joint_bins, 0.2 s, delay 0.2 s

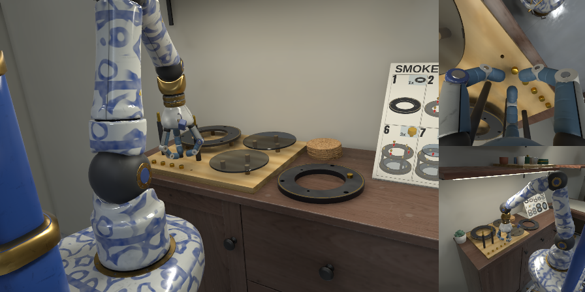R joints -12 12 13 119 -4 50 -82, 400 154 56, 0 -1 -100, -34 94 -1, 24, tips 0 -20 132, 17 10 133, -17 11 133. Torso joints 407. Base. Camera -363 -544 431, 76 56 -33, 57 -82 -9

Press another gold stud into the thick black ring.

128 129 128 128 128 127 129 43 128 128 128 128 128 128 128 128 128 128 128 128 128
